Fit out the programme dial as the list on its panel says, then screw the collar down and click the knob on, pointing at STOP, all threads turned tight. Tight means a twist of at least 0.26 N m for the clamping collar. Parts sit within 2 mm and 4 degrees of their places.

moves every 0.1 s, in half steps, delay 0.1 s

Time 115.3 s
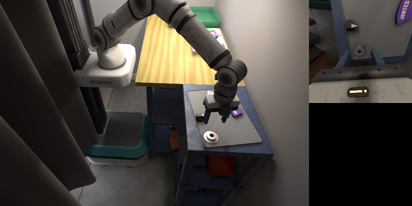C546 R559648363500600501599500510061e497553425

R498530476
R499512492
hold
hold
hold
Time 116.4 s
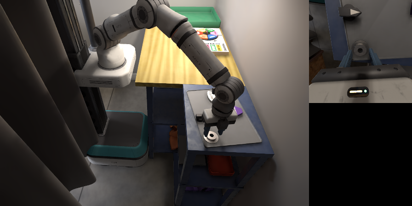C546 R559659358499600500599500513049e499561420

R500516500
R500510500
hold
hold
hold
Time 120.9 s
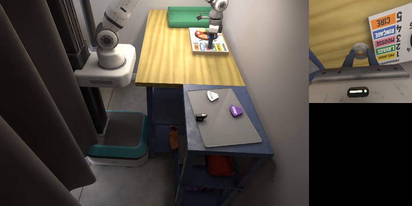C546 R582641506500600500522500598038e502536492

R520498631500470500500
R520498631502470500500
R520500629502470500500
R520500629502468500500
R517502625500470500500
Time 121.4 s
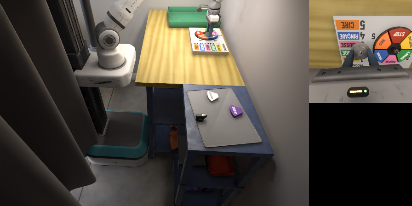C546 R588641541499600500494500600038e508546509

R517506617500472500500
R513510597502478498500
R511512569502484498500
R505508540502490500500
hold
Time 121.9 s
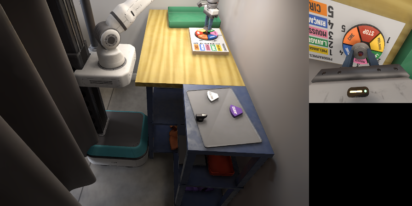C546 R592643568500600499472500596038e514561524

R500500502
hold
hold
hold
R500512500
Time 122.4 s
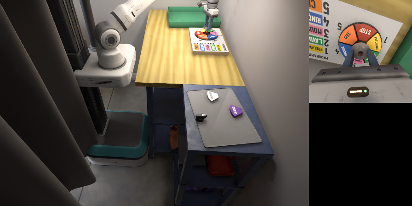C546 R592644570499600500470500595038e514562525

R502524500
R502528500
R500522500
R498516500
R498514500
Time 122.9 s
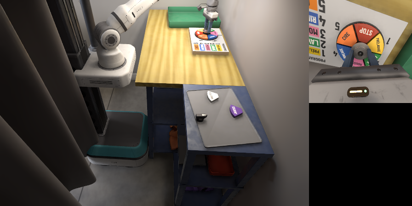C546 R593649570499600500470500595038e515564525

R500512500
R500508500
R498504500500500500500
hold
hold
R498502500500546500500
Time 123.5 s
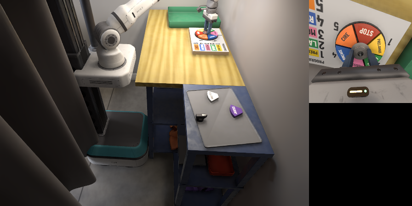C546 R593651570500600500470500595038e516565525

R498502500500592500500
R498502502500614500500
R498502502500616500500
R498502502500616500500
R498502502500614500500
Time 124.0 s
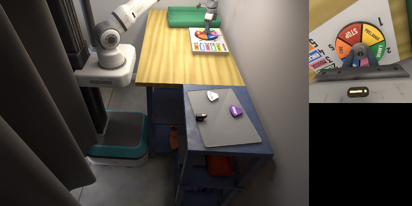C546 R593651570500600500551500586038e516565526

R498502500500614500500
R498502500500616500500
R500502500500616500500
R500502500500616500500
R500502500502616500500
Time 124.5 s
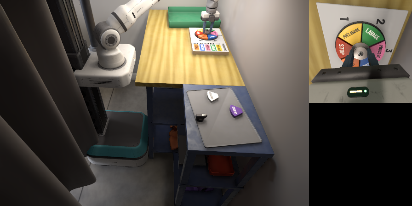C546 R593651570500600500599500489038e516566526

R500502500502614500500
R500502500500614500500
R500502500500614500500
R498502500502614500500
R498502500500614500500
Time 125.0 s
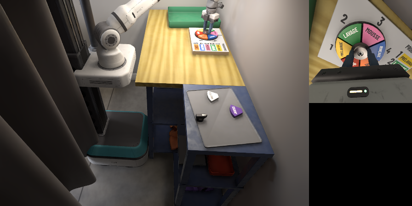C546 R593652570500600500550500413038e516566526

R498502500500614500500
R498502500502614500500
R498502500500614500500
R498502500500614500500
R498502500500614500500
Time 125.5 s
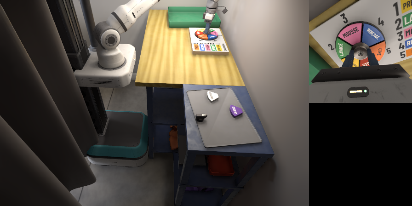C546 R593652570500600500450499413038e516566526

R498502500500614500500
R498502500500614500500
R498502500500616500500
R498502500500616500500
R498502500500614500500
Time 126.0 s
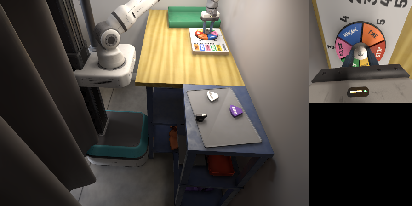C546 R593652570499600500400499500038e516566526

R498502500500614500500
R498502500500606500500
R498502500500568500500
R498500500500526500500
hold
